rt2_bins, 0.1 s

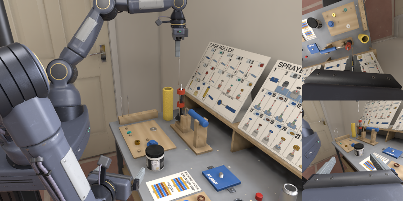R 348 -215 954, 25 93 -26, 97 -26 0, 110. L 569 305 1181, 0 0 -100, 2 100 0, 2. Base. Camera 441 -776 1424, 0 92 -40, 100 -1 -3

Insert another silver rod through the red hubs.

0 128 128 128 128 128 128 0 128 125 128 128 128 128 254 128 128 128
